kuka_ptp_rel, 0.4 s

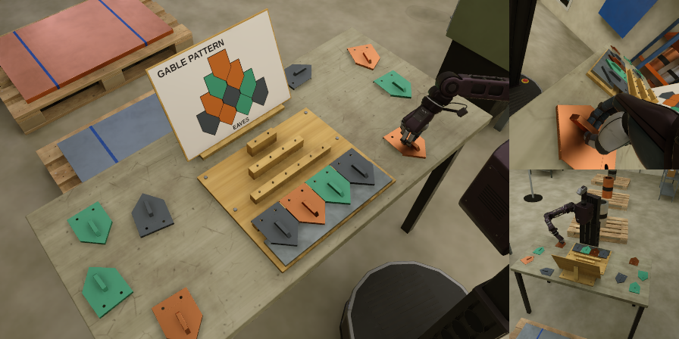R joints 60 46 -73 107 96 -64 -49, 408 -68 20, 0 1 -100, -18 98 0, 10, tips 13 30 103, 20 53 104, 5 53 104, -8 34 53, -18 33 48. Torso joints 627. Base. Camera -175 709 1055, 54 -22 -81, -41 -91 -2

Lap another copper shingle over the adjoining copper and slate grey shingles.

PTP_REL {A1 1.70, A2 0.48, A3 1.03, A4 1.50, A5 1.13, A6 -1.60, A7 1.73}
GRIP(0.5)
SET_thumb({thumb_x -0.5, thumb_y 2.8, thumb_z -0.4})
SET_index({index_x 0.4, index_y -2.3, index_z -0.9})
SET_middle({middle_x 0.6, middle_y -2.4, middle_z -0.1})
SET_ring({ring_x 0.1, ring_y -0.1, ring_z -2.3})
SET_little({little_x 0.5, little_y 0.1, little_z -2.7})
